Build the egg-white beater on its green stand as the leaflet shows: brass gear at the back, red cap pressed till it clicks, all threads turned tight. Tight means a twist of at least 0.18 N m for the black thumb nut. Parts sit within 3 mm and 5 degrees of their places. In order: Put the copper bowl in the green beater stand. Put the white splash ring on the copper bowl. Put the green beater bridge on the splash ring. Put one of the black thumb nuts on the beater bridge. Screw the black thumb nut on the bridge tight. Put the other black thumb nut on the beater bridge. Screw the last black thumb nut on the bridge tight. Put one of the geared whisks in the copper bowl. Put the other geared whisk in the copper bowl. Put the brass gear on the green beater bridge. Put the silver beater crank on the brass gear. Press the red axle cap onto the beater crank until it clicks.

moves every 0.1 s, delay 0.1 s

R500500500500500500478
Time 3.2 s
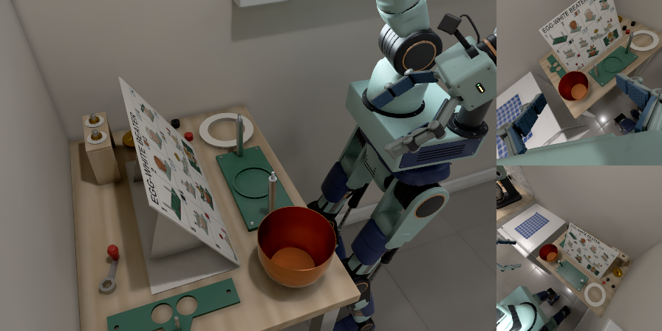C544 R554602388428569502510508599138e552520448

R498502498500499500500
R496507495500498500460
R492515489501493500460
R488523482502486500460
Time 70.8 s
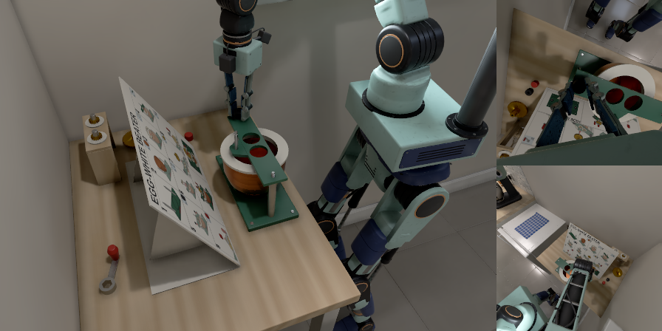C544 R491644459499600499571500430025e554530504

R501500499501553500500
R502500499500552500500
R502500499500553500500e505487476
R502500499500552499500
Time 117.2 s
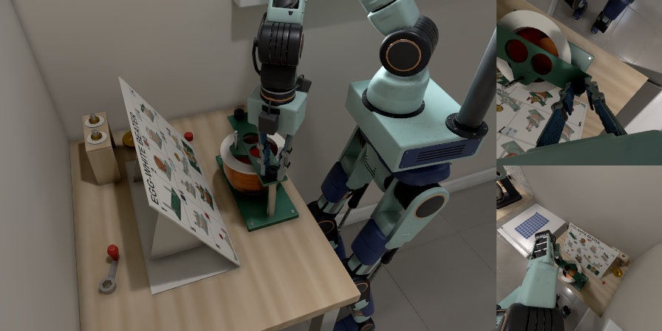C544 R510644406500600499580500440024e536530478

R501500500500553500500
R501500500500552500500
R501500500500553500500e518486482
R501500500500552500500
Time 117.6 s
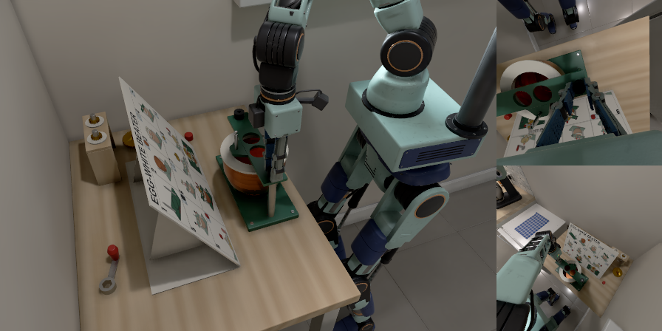C544 R510644406500600500513500401024e544523470

R501500500500552500500
R501500500500552500500e515492485
R501500500500552500500
R501500500500552500500
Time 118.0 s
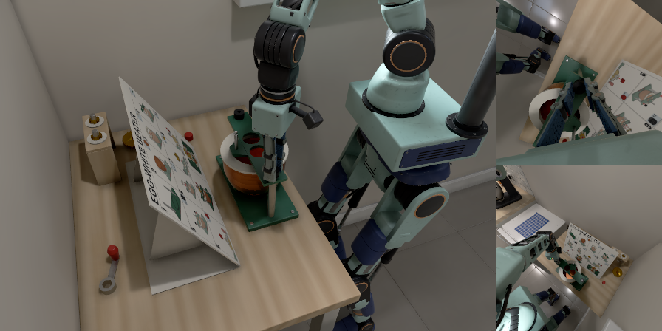C544 R510644406500600499439499421024e550520463

R501500500500552500500e511495489
R501499500500540500500
R501499500500520500500
hold
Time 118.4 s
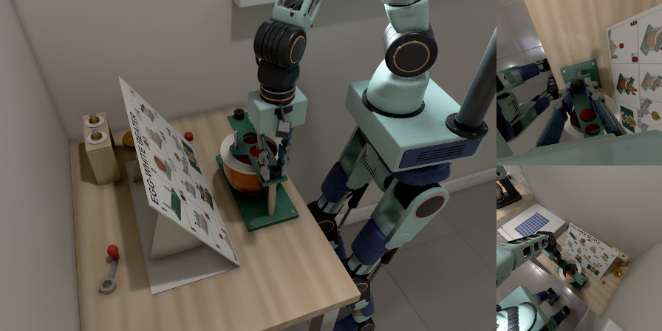C544 R510644406500600499403500474024e554518460

hold
R501499500500499500510
R501499500500499500508
hold
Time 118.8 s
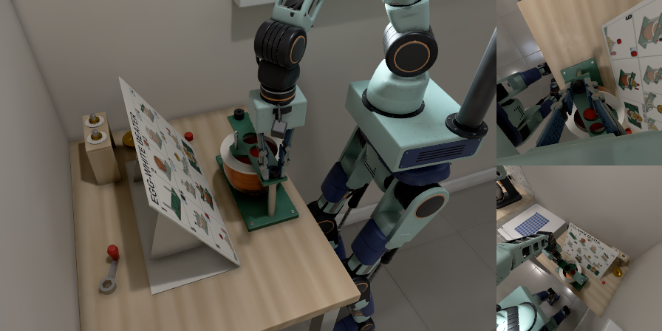C544 R511644406500600499403500476028e554518460

hold
R499501500501496500500
R500501500501478500500
R500500500500459500500
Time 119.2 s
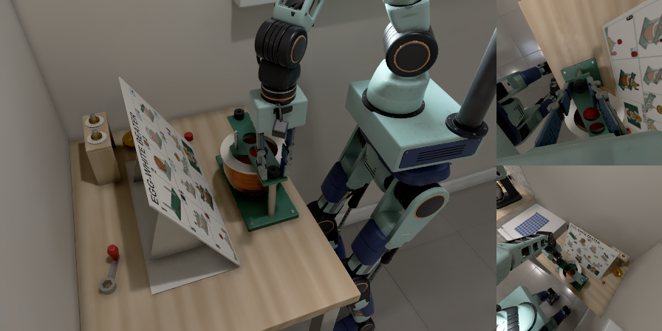C544 R511644406500600500405500469032e553518460

R500500501500450500500e489505514
R500500501500447500500
R499500500500448500500
R500500499500448499500e484509516
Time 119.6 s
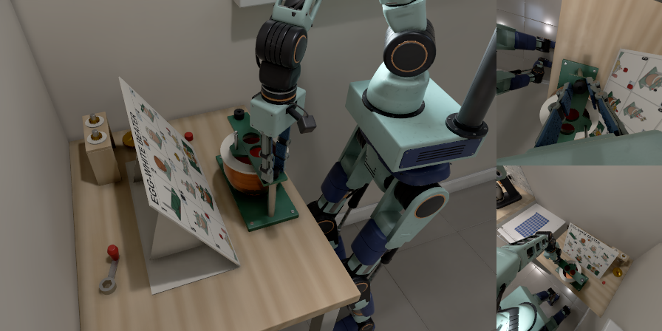C544 R511644407500600499451499413032e549521466

R500500499500448499500
R500501501500448500500e481512519
R500500500500448500500
R500500500500447500500
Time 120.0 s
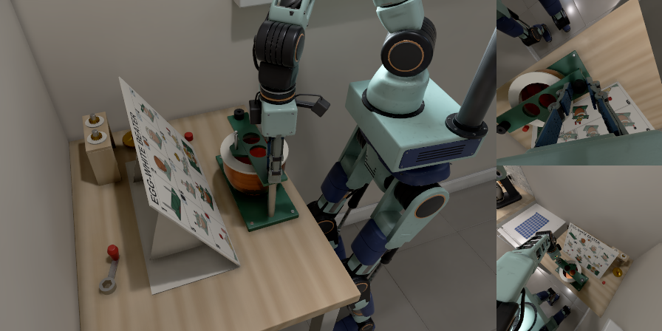C544 R511644406500600499527500404032e541526474

R500500500500447500500e479518520
R501501500500449500500
R499501500500448500500
R500500500500449500500e479523517
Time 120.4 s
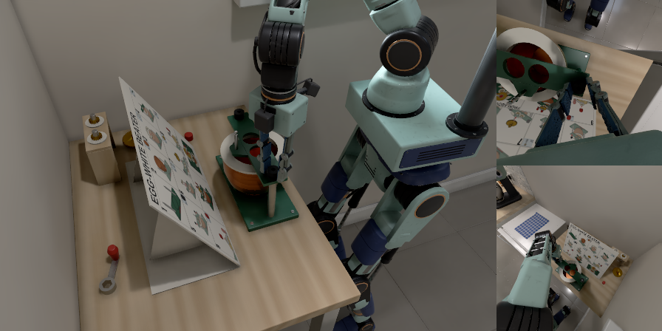C544 R511644406500600499588500452032e532533482

R500500500500449500500
R500500500500448500500
R500500500500448500500e482524512
R500500500500449500500
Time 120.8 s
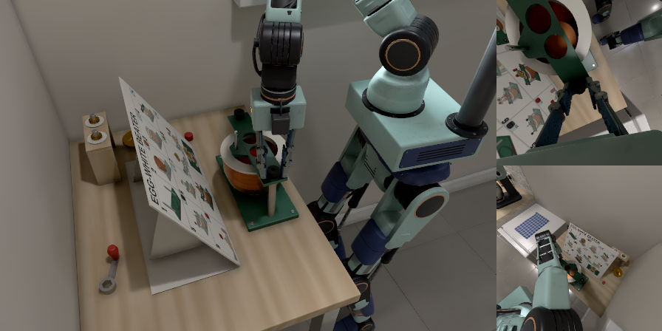C544 R511644406500600499596500528032e524544489

R500500500500448500500e483525509
R500500500501447500500
R500501500501448501500e485525506
R500501500500448501500
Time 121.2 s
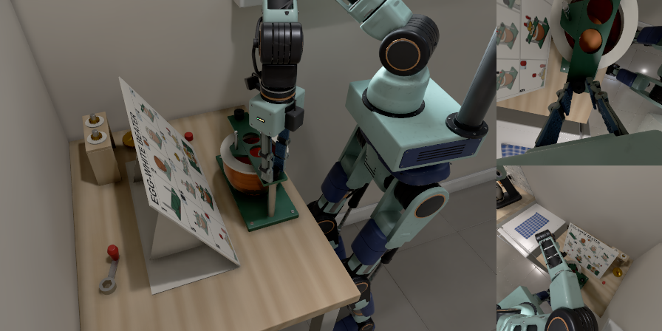C544 R511644407500600500549500587032e517554492

R500500500500447500500
R500500500500447500500e488523504
R500500499500448500500
R500500500500448500500e490522501
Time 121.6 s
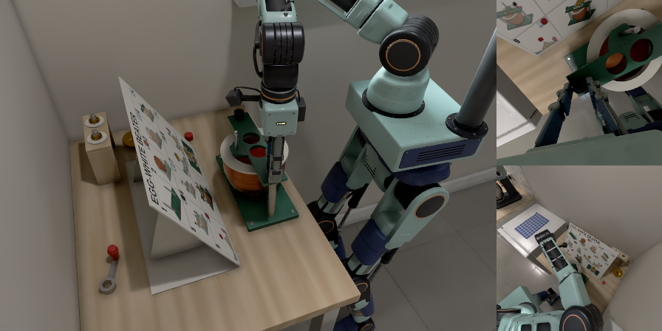C544 R511644406500600499472501596032e512564494

R500500500501449500500
R500500500500452500500e492520500
R500500499500469500500
hold
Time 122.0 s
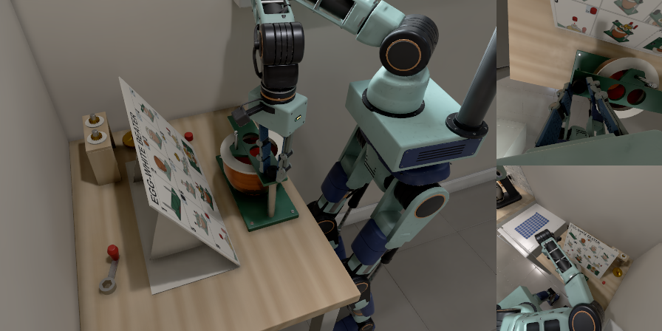C544 R511644406500600499416501554032e509572495

R500500500
R500500500500500500468
hold
R500500500
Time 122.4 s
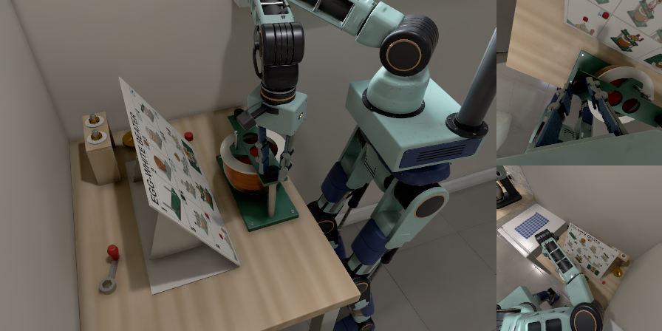C544 R511644406500600499414501551025e509572495

hold
R500500500500504500500
R500500500500522500500
R500500500500542500500e506485499
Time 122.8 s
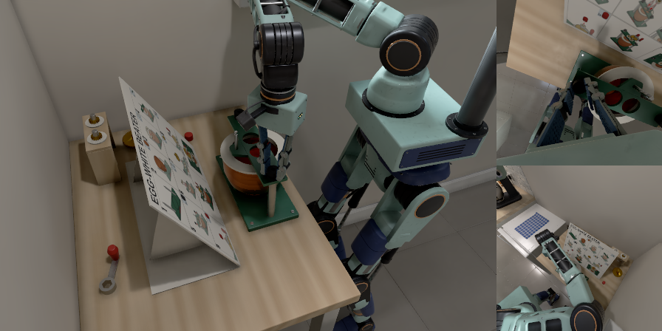C544 R511644406500600499417501556024e510570495

R500500500500551500500
R500500500500553500500e509479498
R501500500500553500500
R501500500500552500500e511478497
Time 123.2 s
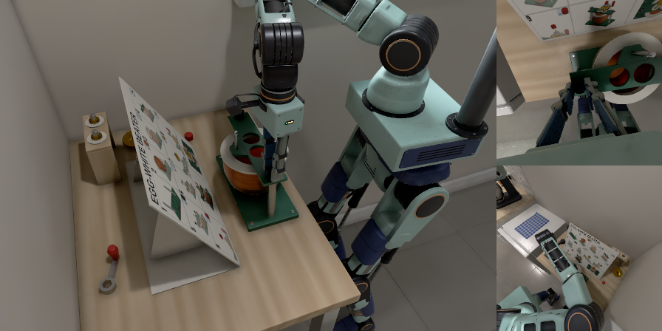C544 R510644406500600499477501597024e513561494

R501500500500552500500
R501500500500553500500e512477495
R501500500500552500500
R501500500500552500500
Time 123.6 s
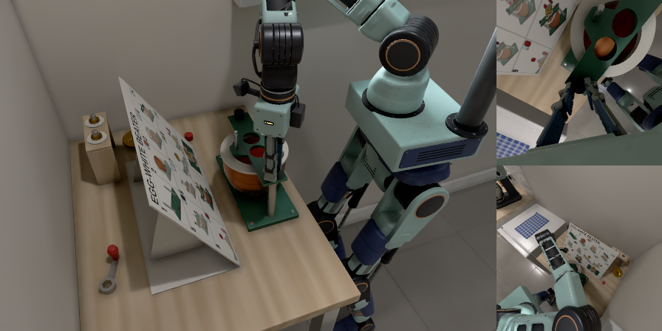C544 R510644406500600499553501585024e519551491

R501500500500552500500e515478492
R501500500500552500500
R501500500500553500500
R501500500500552500500e518477487
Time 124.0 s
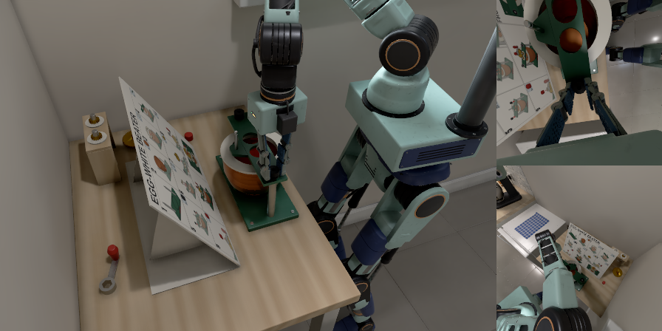C544 R510644406500600499597500523024e526541487

R501500500500552500500
R501500500500553500500e519478484
R501500500500552500500
R501500500500552500500
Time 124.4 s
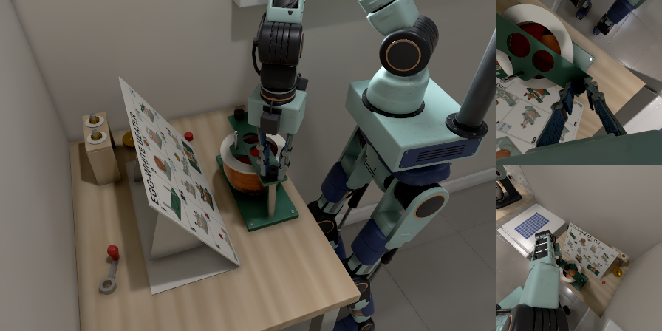C544 R510644406500600499585500447024e534531480

R501500500500552500500e520483482
R501500500500551500500
R501500500500552500500
R501500500500552500500e517487482
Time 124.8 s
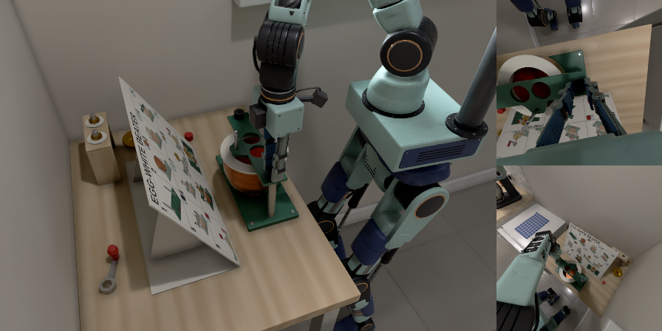C544 R510644406500600499523499403024e543524472

R501500500500552500500
R501500500500553500500
R501500500500552500500e514493485
R501500500500552500500
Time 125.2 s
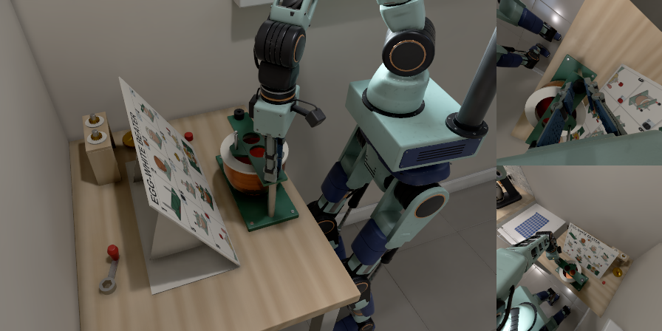C544 R510644406500600499447499415024e550520464

R501500500500552500500
R501500500500549500500
R501500500500530500500
R501500500500510500500
